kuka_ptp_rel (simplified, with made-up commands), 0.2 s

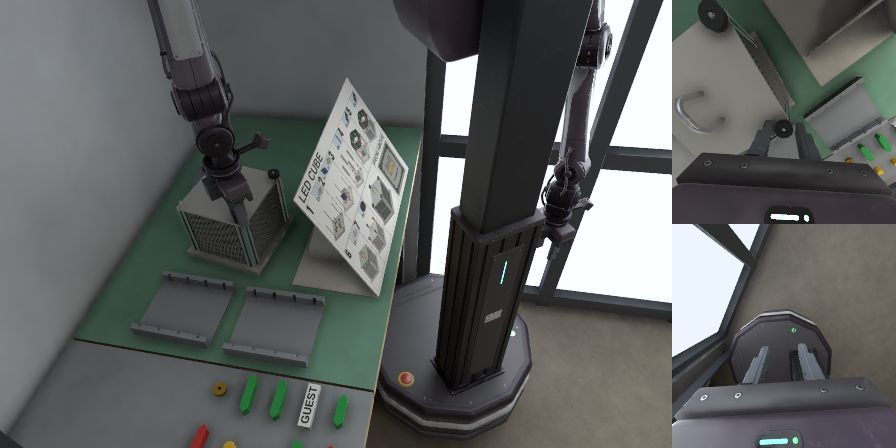R joints -2 15 -127 27 11 -15 -146, -41 -258 591, 0 0 -100, -100 0 0, 40. L joints -17 117 -83 118 11 -2 13, 57 512 989, 0 0 -100, -98 -18 0, 33. Torso joints 940. Base. Camera -733 555 1724, 66 -21 -72, -38 -92 -8

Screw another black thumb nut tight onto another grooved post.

L: PTP_REL {A1 4.19, A2 -0.06, A3 -2.35, A4 0.10, A5 -2.20, A6 0.24, A7 23.76}
